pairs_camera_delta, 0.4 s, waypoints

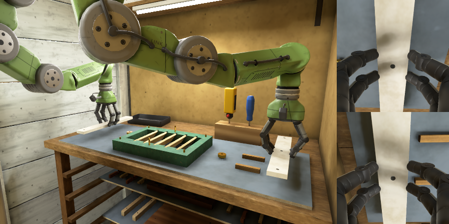R 330 109 641, 1 98 20, -86 -9 50, 38, tips 18 -27 146, 18 27 146, -18 27 146, -18 -27 146. L -285 48 1040, 1 98 19, -86 -9 50, 38, tips 18 27 146, 18 -27 146, -18 -27 146, -18 27 146. Base. Camera 310, -1 -98 -20

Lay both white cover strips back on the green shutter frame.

R: position x=-74 y=-33 z=+13 rotation rx=-0.8 ry=-15.8 rz=-3.2 grip=-15 thumb thumb_x=+0 thumb_y=+17 thumb_z=-6 index index_x=+0 index_y=-25 index_z=-9 middle middle_x=+0 middle_y=-25 middle_z=-9 ring ring_x=+0 ring_y=+24 ring_z=-9 | L: position x=+43 y=-38 z=-29 rotation rx=-0.1 ry=+13.0 rz=+2.8 grip=-15 thumb thumb_x=+0 thumb_y=-18 thumb_z=-6 index index_x=+0 index_y=+25 index_z=-9 middle middle_x=+0 middle_y=+24 middle_z=-9 ring ring_x=+0 ring_y=-24 ring_z=-8 | base forward=+0 left=+0 turn_left=+0.0
